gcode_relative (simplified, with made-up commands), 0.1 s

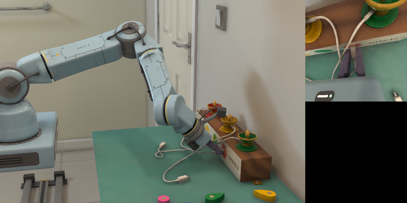R 652 -249 44, 73 1 -68, 1 -100 0, 12. Camera 277 -1261 533, 17 94 -31, 98 -18 -1

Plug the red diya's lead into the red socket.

G91 G1 X0.0 Y0.0 Z0.0 A0.0 B0.0 C0.0 S24.2
